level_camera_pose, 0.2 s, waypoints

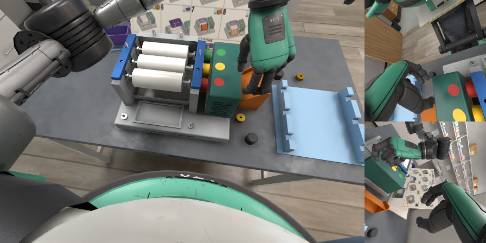R 328 176 320, -12 87 48, -93 -27 24, 33, tips 15 23 125, 23 71 125, 6 71 125, -10 40 66, -22 39 60. L 139 292 240, 5 99 16, -24 -14 96, 40, tips 15 -19 124, 24 -74 125, 6 -74 125, -10 -40 66, -21 -39 59. Base. Head 9 60. Camera 1298, -1 91 41, 100 2 0
R582544330488587548407473524033t500500500i500500500m500500500r500500500l500500500 L535573310505599516476486596040t500500500i500500500m500500500r500500500l500500500 B500500500 E500500

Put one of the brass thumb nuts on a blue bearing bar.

R583544330487586549407473524033 L543584307499599511487489599040i500499500m500499500l500500499
